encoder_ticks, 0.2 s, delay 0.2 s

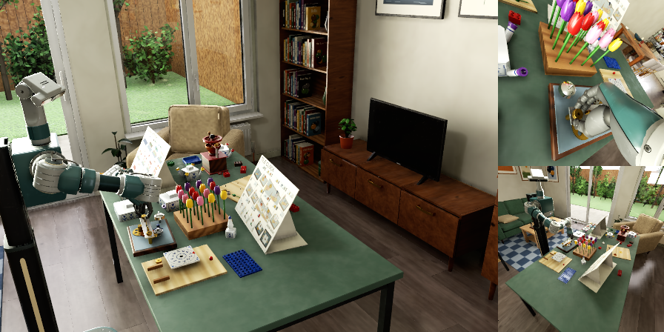R joints 70 4 -103 107 46 -114 145, 393 87 841, -1 1 -100, 76 -65 -2, 17, tips 12 30 124, 23 62 125, 6 62 124, -9 40 58, -22 40 52. Torso joints 705. Base. Camera 90 -1713 1787, 39 84 -38, 90 -43 -4
2842,2090,881,3265,2572,756,3695,17,12,30,124,23,62,125,6,62,124,-9,40,58,-22,40,52,705,0,0,2048

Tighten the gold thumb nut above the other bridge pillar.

2968,2205,744,3417,2421,1090,3341,19,12,30,124,24,63,125,6,64,124,-9,40,58,-21,40,53,705,0,0,2048
